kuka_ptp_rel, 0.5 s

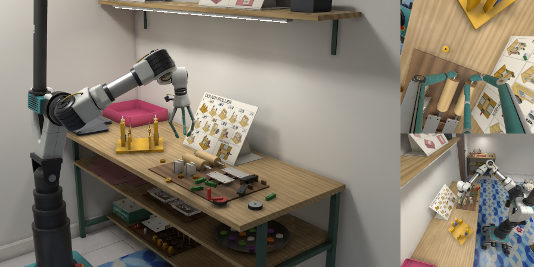R joints 130 28 -126 100 112 -63 67, 654 -114 937, 11 4 -99, 99 -13 11, 33, tips 0 -38 200, 13 7 200, -13 8 199. Torso joints 270. Base. Camera -722 -2021 1663, 58 76 -29, 79 -61 -1

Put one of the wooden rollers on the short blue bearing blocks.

PTP_REL {A1 -5.49, A2 12.89, A3 2.73, A4 4.49, A5 -11.54, A6 -3.27, A7 -6.97}
GRIP(33.0)
SET_torso({t1 1.2})
